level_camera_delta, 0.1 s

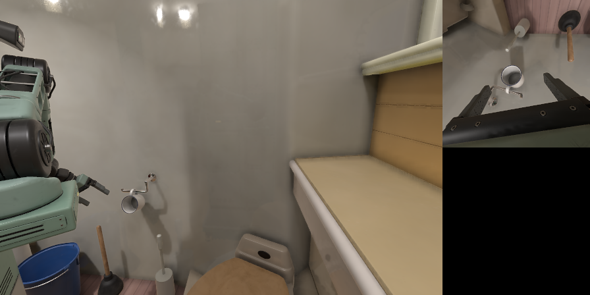R -569 395 821, 45 78 44, -88 46 9, 110. Camera 1064, -1 23 97, 100 4 0

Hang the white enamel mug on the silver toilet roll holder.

done
